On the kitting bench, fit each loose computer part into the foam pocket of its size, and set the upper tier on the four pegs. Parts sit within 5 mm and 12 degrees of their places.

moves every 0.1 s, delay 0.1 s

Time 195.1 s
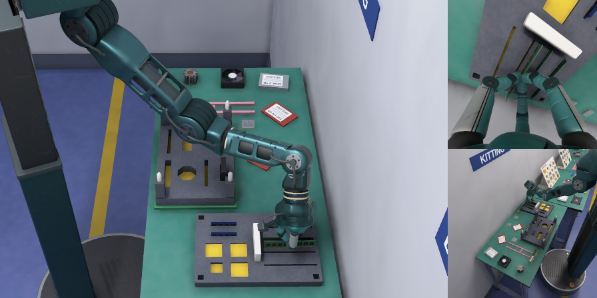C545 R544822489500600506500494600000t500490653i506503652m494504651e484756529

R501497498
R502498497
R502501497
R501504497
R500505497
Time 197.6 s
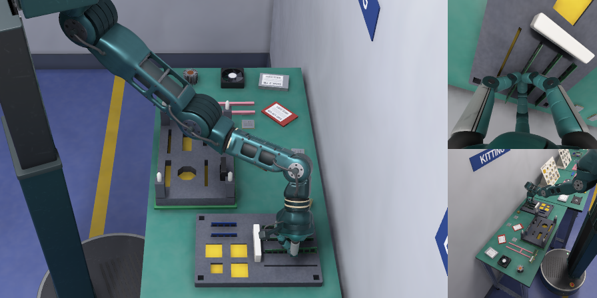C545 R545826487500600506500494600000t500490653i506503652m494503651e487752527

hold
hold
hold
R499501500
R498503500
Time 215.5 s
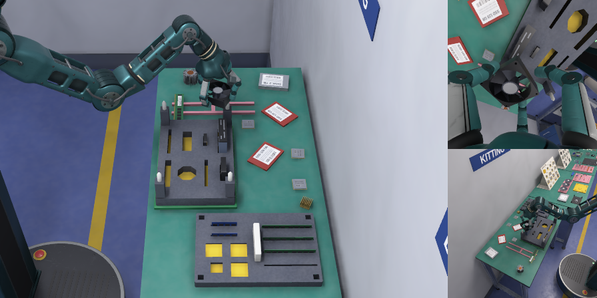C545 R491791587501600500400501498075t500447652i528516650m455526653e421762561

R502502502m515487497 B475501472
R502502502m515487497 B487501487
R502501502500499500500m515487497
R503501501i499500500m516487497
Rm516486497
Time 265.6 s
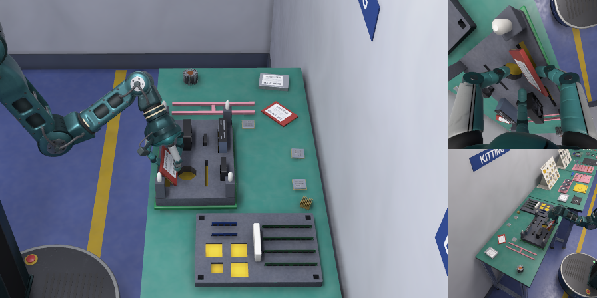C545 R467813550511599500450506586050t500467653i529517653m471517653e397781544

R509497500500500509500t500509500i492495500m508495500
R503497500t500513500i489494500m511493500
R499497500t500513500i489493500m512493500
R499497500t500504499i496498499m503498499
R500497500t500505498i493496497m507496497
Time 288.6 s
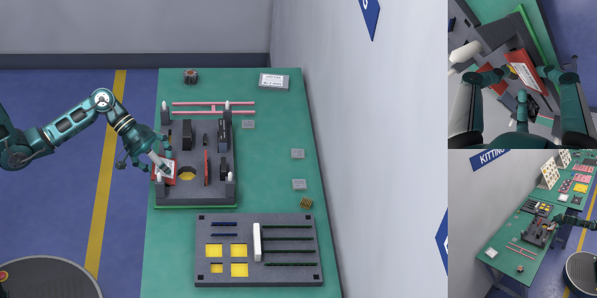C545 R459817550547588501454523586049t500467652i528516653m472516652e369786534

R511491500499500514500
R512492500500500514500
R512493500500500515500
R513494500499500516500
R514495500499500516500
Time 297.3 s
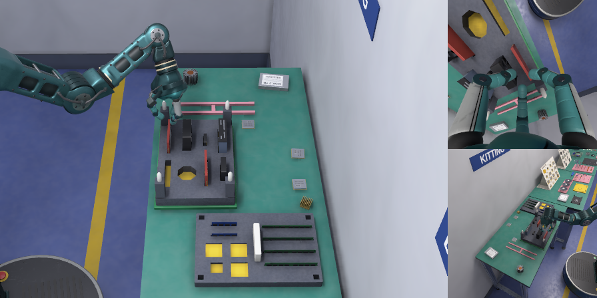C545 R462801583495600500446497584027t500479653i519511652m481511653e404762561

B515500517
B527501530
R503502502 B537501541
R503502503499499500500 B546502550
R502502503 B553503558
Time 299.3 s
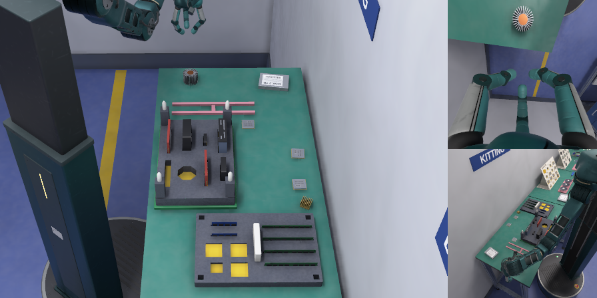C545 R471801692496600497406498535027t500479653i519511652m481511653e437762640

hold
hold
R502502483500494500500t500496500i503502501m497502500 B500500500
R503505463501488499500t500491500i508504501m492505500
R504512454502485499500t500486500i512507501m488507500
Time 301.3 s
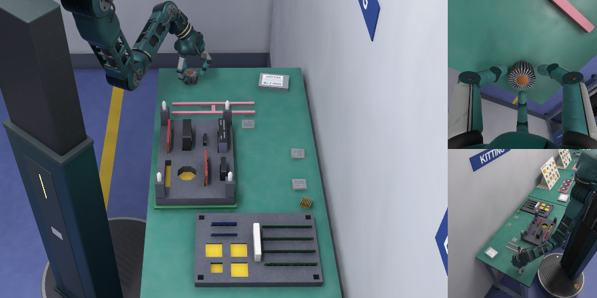C545 R474828667500600500400500498062t500461653i534519653m466520653e429782608

Rt500504500i497498500m503498500
Rt500510500i492496500m508495500
Rt500502499i498499499m502499499
Rt500506498i492496498m508496498
Rt500505500i496498500m504498500
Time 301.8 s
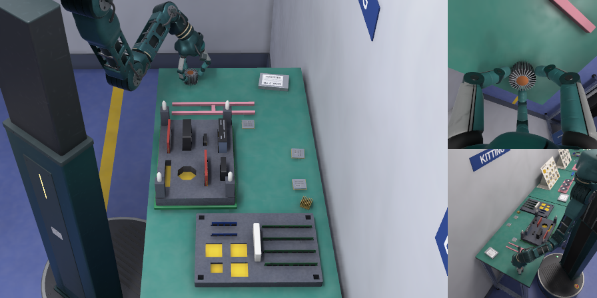C545 R474828667500600500400500498051t500467652i529517652m471517652e429782607

Rt500504500
Rt500499500i499499500m502499500
Rt500504498i493496497m508496497
Rt500509497i488493495m513493495
Rt500510496i487493494m514492494
Rt500509497i487493495
R500497500
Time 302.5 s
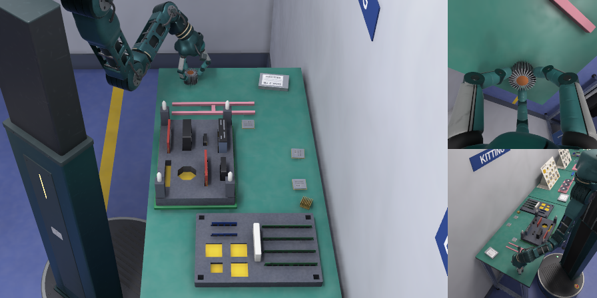C545 R474828667500600500400500498045t500470652i526515652m473516652e429782607

R500493500
R500488501
R500484500
R500481500
R500482500
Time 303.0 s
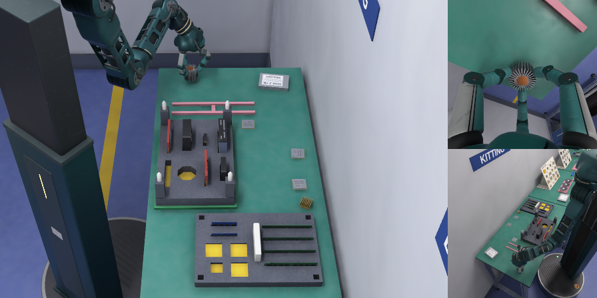C545 R474821667500600500400500498045t500470652i526515652m473516652e430782609

R499489500
R499496500
R500499500
hold
R503498499501501499500
R519489494503504498500
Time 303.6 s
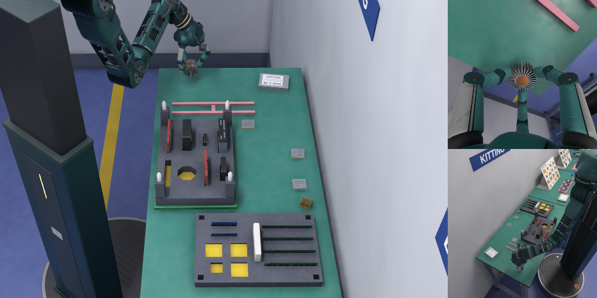C545 R474818667500600500400500498045t500470652i526515652m473516652e430782609

R535478489506507498500
R543473485507509497500
R543473481507510496500
R541474477506510496500
R538475474506509496500
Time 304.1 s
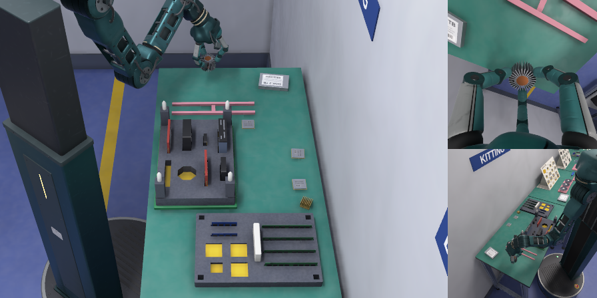C545 R491808661506599510401505511045t500470652i526515652m473516652e437781609

R536477470505509495500
R534478466504509495500
R531479463504509496500
R528481460503509496500
R524484457502510495500
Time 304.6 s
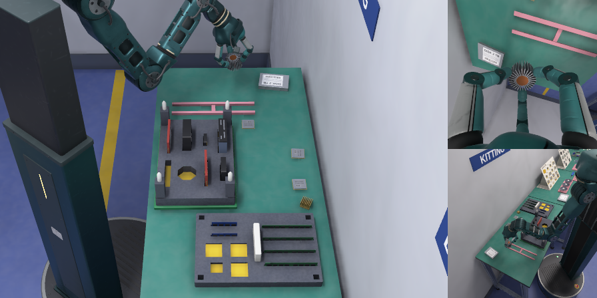C545 R512794642516597518405510531045t500470652i526515652m473516652e446780603

R520486454502510495500
R516489451501509496500
R512491450500509497500
R507494449500510498500
R502497448499510498500
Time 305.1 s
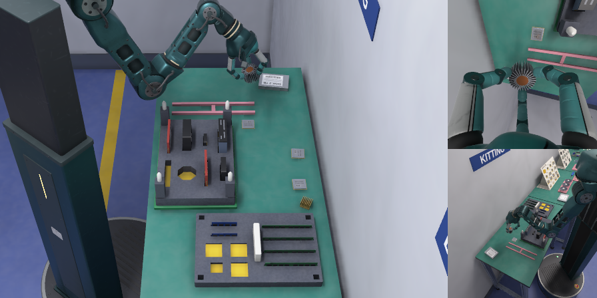C545 R522788616526595517413515547045t500470652i526515652m473516652e447781594

R496500448499510499500
R492501448499510499500
R487504450498510500500
R482506451498509501500
R477507453498509502500
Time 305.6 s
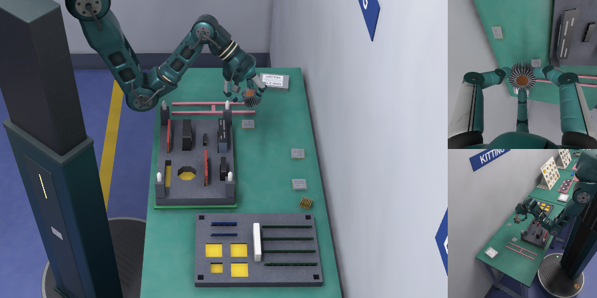C545 R518789588530595510423517562045t500470652i526515652m473516652e440784585

R474508456498510502500
R470510459498510503500
R466511462499509504500
R462511465499509504500
R460511469499509505500
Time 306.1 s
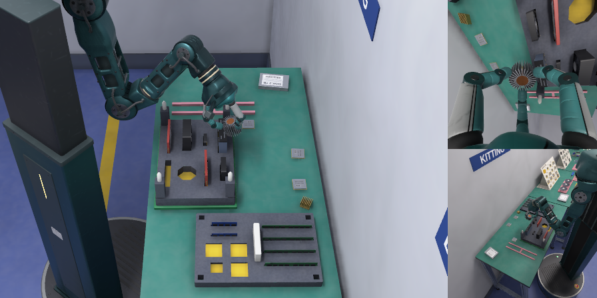C545 R502794565526596504434515574045t500470652i526515652m473516652e426787581

R457511473499510505500
R455511477500510505500
R457515481500509505500
R463521486500507505500
R477527493500504503500
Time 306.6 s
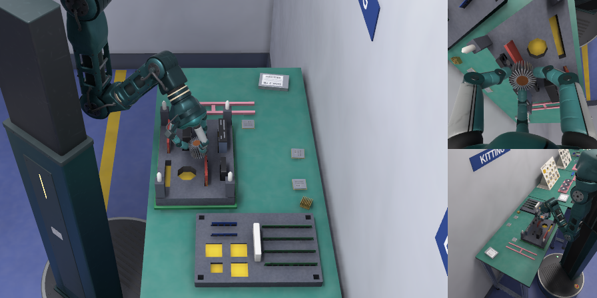C545 R479801552518598500447510584045t500470652i526515652m473516652e408786586

R492530498
R499527500
R500521500
R500511500
R500503500
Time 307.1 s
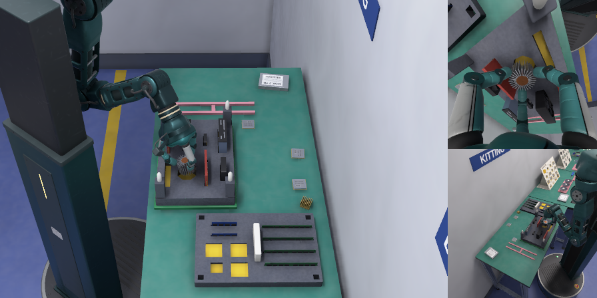C545 R475815551516599500449508585045t500470652i526515652m473516652e400785590

hold
hold
R501501500
R501503500499501500500
R501505500
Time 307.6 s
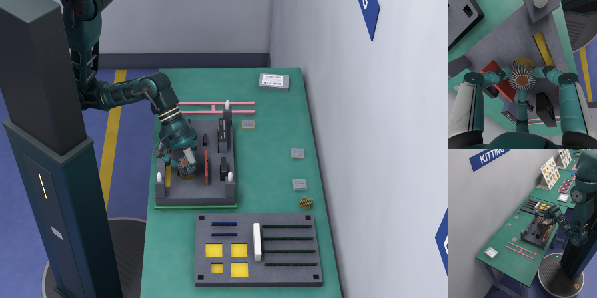C545 R475816550516599499449509586045t500470652i526515652m473516652e400785590

R499504500
R497502500
R497501500
R499502500
R501503500500500503500
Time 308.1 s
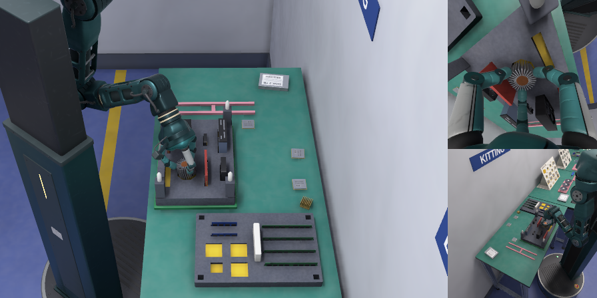C545 R474818550516599499449509586045t500470652i526515652m473516652e399784590

R503504500500500506500
R504504500500500507500
R504505500500500508500
R503504500500500507500
R502504500500500505500
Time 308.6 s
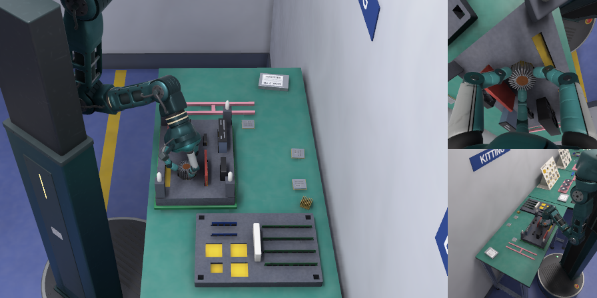C545 R476820550504600499449503586045t500470652i526515652m473516652e406786586

R502505500500500504500
R501505500
R501505500i487494495
R500505500i487494495
R500504500i487494495
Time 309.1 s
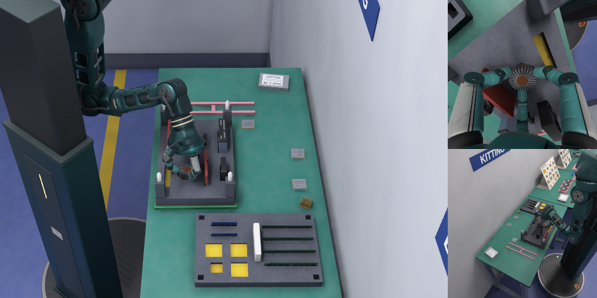C545 R476823550500600499449501586045t500470652i526515652m473516652e407786585

Ri487494495
Ri487494496
Ri487494496
Ri487494496
R500501500t500505498i492496497m508496497
Rt500501500i499499500m501499500
Rt500499500i501500500m499500500
Rt500499500i501501500m499501500
Rt500498500i502501500m499501500
Rt500497500i502501500m498501500
Rt500495500i505503500m495503500
Ri506503500m494503500
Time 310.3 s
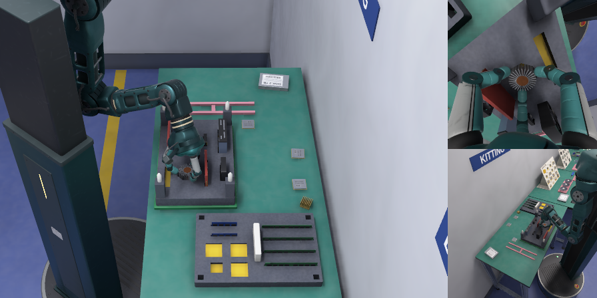C545 R476823550500600499449501586050t500466652i529517652m471517652e407786586

Ri506503501m494503501
Rt500498501i505503501m495503501
R500500500
R500497500
R501487502500498500500t500495500i507504500m493504501
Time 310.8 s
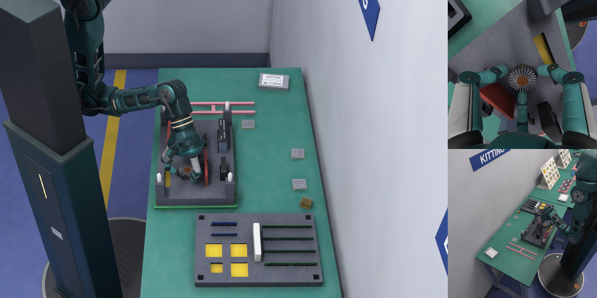C545 R476823550500600499449501586062t500461653i534520653m466520652e407786586

R503468505500494500500t500490500i508505500m491505500
R507456511500490500500t500485500i511506500m489506500
R513457521500487500500t500483500i513507500m487507500
R520464531500485501500t500482500i515508500m486508500
R525474539500485501500t500482500i516509500m485509500
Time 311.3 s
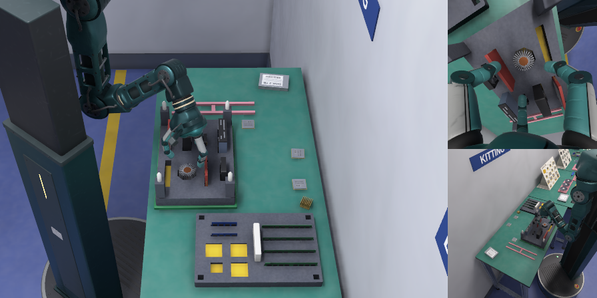C545 R480805557501600498435502576095t500444653i548528653m452528653e418787582

R528484544501485501500
R529491546501485501500m493504499
R529496546501485500500
R530498546501485500500
R530499546501485500500
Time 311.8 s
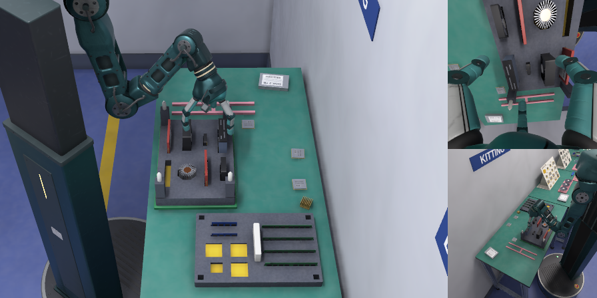C545 R494799578500600498418501558125t500429653i561535653m439535653e431786584

R530500547501485500500
R530501547501485500500
R529500547501485500500
R529500546501485499500
R530500546501485499500
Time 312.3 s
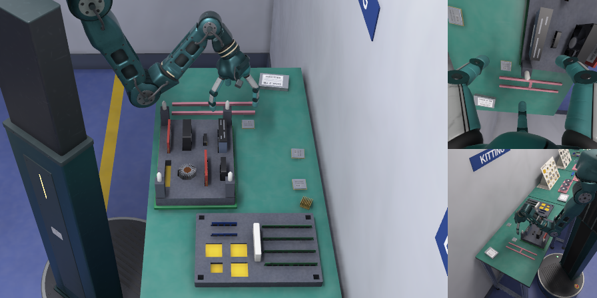C545 R511798606500600498405500530126t500429653i562536653m438536652e447781594

R530500547501485500500
R530501546501485500500
R529503546501485499500
R529506546501485499500
R529510545501485499500
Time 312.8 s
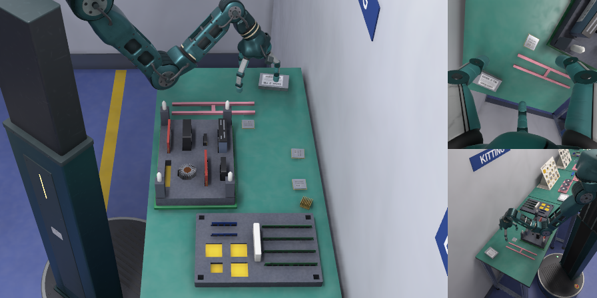C545 R527799631500600498400500502126t500429653i562536653m438536652e460772606

R528515543501485499500
R526522541501485499500
R524532536501485499500
R519539529501486499500
R513543519502487499500
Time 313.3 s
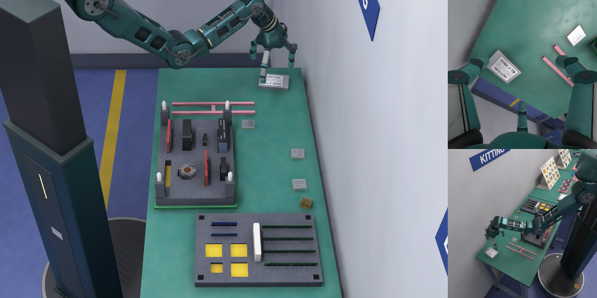C545 R540811653499600498403499474126t500429653i562536653m438536652e469762615

R507540510502489499500
R503532503501493499500
R502521500
R501511499
hold
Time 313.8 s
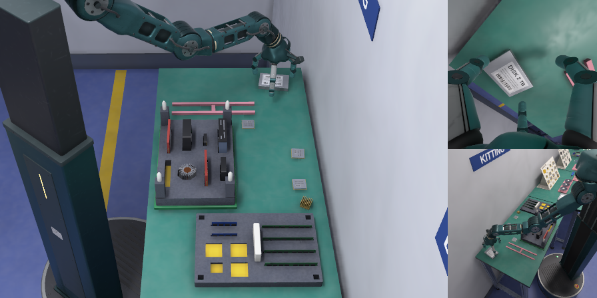C545 R543828657500600499408500461126t500429653i562536653m438536652e472759616

hold
hold
R500510499501500500500
R501518499
R501515500
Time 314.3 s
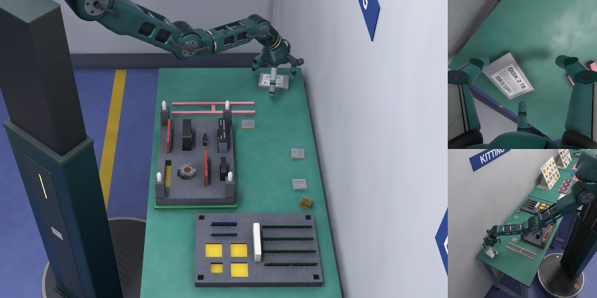C545 R543831657500600500408500461126t500429653i562536653m438536652e473758616

R501507501
R500503500
hold
hold
Rt500503499i499499499m503498500
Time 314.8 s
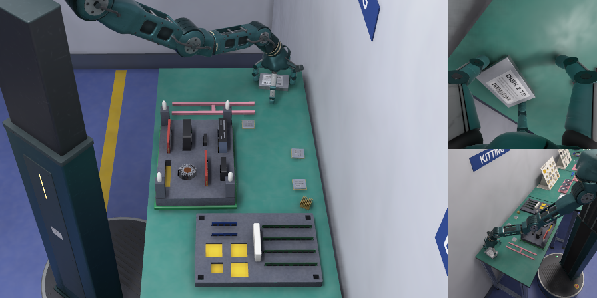C545 R544834657500600500408500461126t500429653i562536653m438536652e474757616

Rt500509499i494496499m508495500
Rt500512500i490494500m511494501
Ri495497500m505497500
Rt500495500i495497500m500500501
Rt500498501m505497501
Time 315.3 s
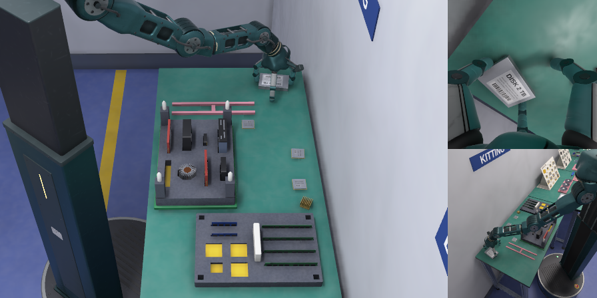C545 R544834657500600500408500461113t500434653i553531652m442533652e474757616

Rt500503501i491495501m511494501
Rt500511501i486492500m517490500
Rt500511500m516491500
Rt500516500i489493499m519489499
Ri492496499
R500497500t500514500i497498499m517490499
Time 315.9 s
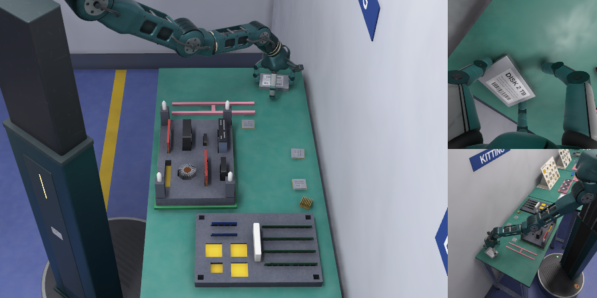C545 R544834657500600500408500461098t500434653i538522652m446531653e474757616

R500494500t500510500i503502500m513492500
R500488500t500508500i507504501m510494500
R499483500t500506500i508505501m508495500
R500480500t500505501i507504501m507496500
R500479500i506503500m506496500
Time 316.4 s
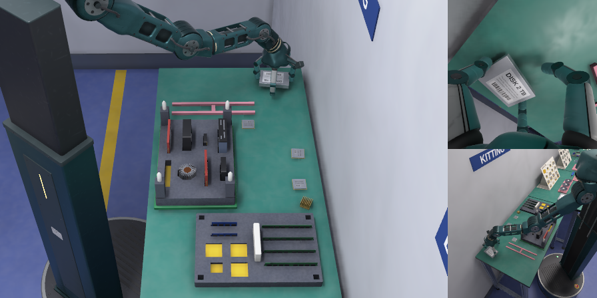C545 R543830657500600500408500461101t500434652i541524652m445532653e472759615

R500478500t500504500m505496500
R500476500m505496500
R500476500t500507500i498499500m509494500
R499479500t500509501i495497500m511493500
R500488500t500511501i494496500m513492500
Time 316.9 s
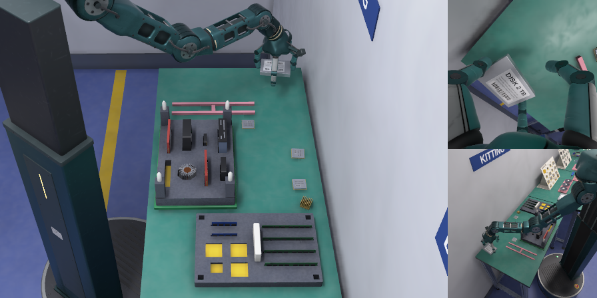C545 R544816657500600500408501461105t500434652i546526653m445532652e471760615

R500496500t500510501m512492500
Rt500509501i499500500m510493501
Rt500507500i503502500m508494500
Rt500505500i505503500m506495500 B500500499
Rt500504500i505503500m506496500 B497500494
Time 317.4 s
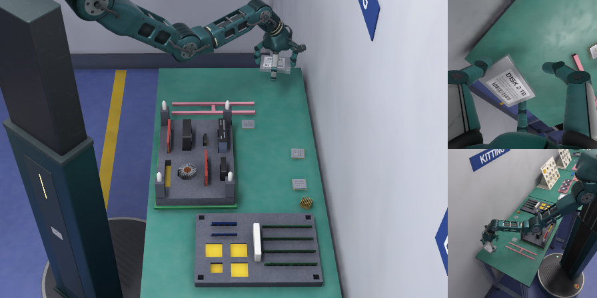C545 R543815657500600500408500461103t500434652i543525653m445532652e471760615

Ri504502500m505496500 B493500483
Ri503502500m505496500 B488500471
R500498497t500505501i501500500m507495501 B483501459
Rt500508501i497498500m510493501 B478501449
R500498497t500511500i493496499m513491500 B474501441
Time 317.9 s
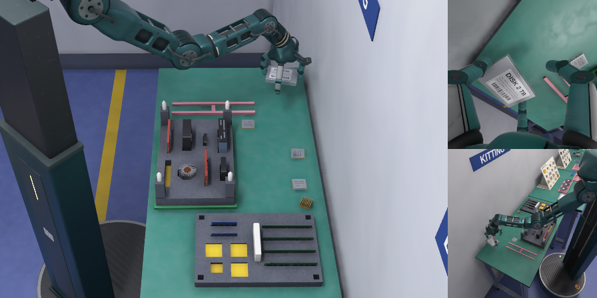C545 R549815634500600500404500473106t500434652i546527653m445532652e472760601

Rt500513500i491495499m515490499 B471502434
Rm514490500 B469502426
R499499499t500510501i499499500m512492500 B468502424
Rt500507501i504502501m509493500 B467502424
Rt500506501i506503501m507494500 B467503423
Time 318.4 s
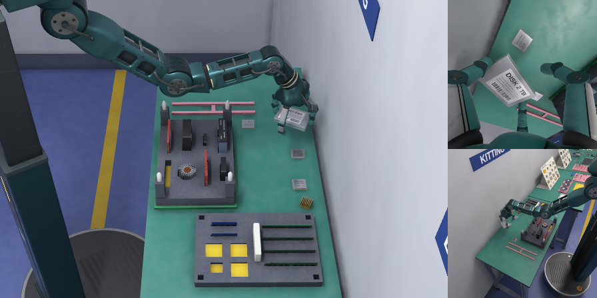C545 R549815580500600500400500500100t500434652i540523652m446531652e466760570

Rt500505500i506504500m505495500 B468503424
Ri505503500m505496500 B470502429
R500499501t500504500i504502500m504496500 B472502437
Ri503502500m504496500 B475502443
Rt500505501i501500500m506495501 B479501452
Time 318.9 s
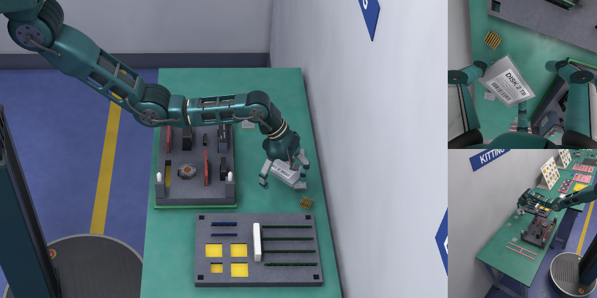C545 R536815531500600500403500526106t500434652i547527652m445532652e454760543

Rt500508501i496498500m510493501 B484501464
R501500502t500511501i492496500m513491500 B489501474
Rt500513500i490494499m515490499 B494501485
R502500503i493496500m514490500
Rt500510500i499500500m511492500
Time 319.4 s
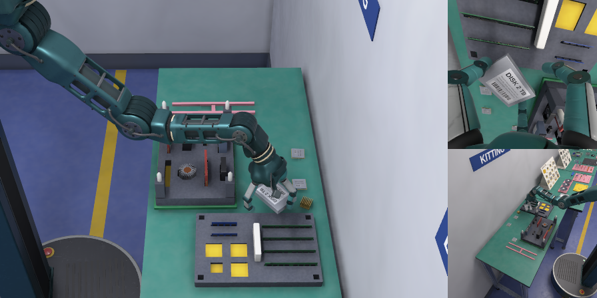C545 R529814517500600500406500534099t500434652i538522652m446531652e448760535

Rt500507500i504503500m509493500
Rt500506500i507504500m507494500
Rt500505501i507504500m506495500
Rt500505501m505496500
Rt500504501i504502500m504496500
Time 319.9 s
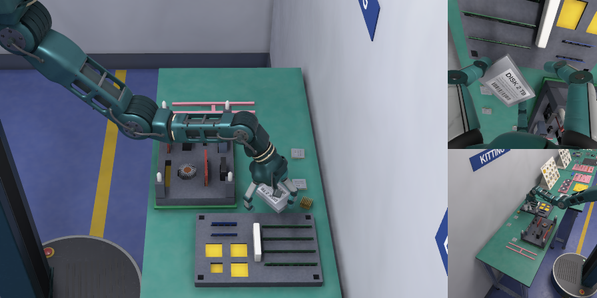C545 R530814517500600500406500534105t500433652i545526652m445532652e448760536

Rm504496500
Rt500505500i500500501m506495500
Rt500508500i496498500m509493500
R493499495500503500500t500512501i492495500m513491501 B500500500
R478499484500508500500i492495499m514490500
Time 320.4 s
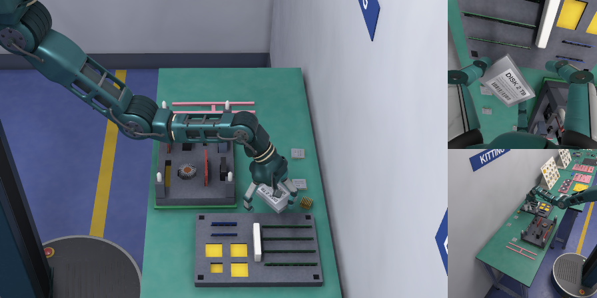C545 R529814517500600500406500535103t500434652i544525652m445531652e447761535

R466500475500512500500t500511501i495497500m513491501
R460500471500514500500t500508500i501501500m510492500
R459499470500515501500t500506500i505503500m508494500
R459500469500515501500t500505500i506504500m506495500
R460500469500515501500i505503500m505495500
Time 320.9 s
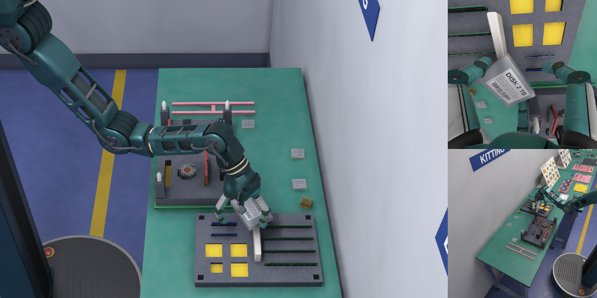C545 R509814501500600500419500558103t500434652i543525652m445532652e433772532

R460500469500515501500t500504500i504502500m504496500
R460500470500515501500i503502500m504496500
R460502470500515501500m505496500
R462508471500515501500t500507501i499499501m508494501
R466518475500515501500t500509501i495497500m511492500
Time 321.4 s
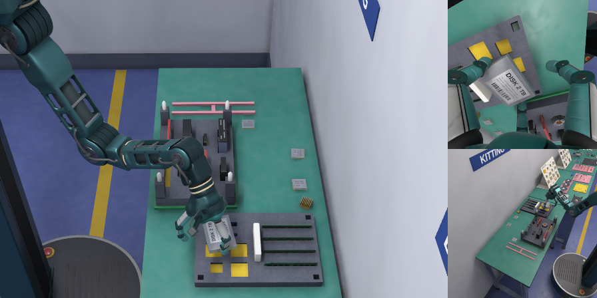C545 R489815486500600500436499577107t500434652i547527652m445532652e423777529

R475524482500513500500t500511501i492495500m514491500
R487525490499508500500t500512501i493496499m514491500
R495521497499504501500t500510501i497498500m512492501
R499513500t500508500i502501500m509493500
R500507500t500504500i502501500m505496500
